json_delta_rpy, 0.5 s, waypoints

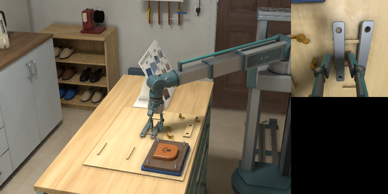R 545 -595 37, -1 0 -100, -2 -100 0, 36. Base. Camera 2163 -218 996, -87 -23 -43, -25 97 -2

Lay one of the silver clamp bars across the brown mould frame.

{"arm": {"position": {"x": 0.1, "y": -0.2, "z": -5.4}, "grip": 0.00}, "base": {"forward": -0.2, "left": 0.1, "turn_left": 0.0}}
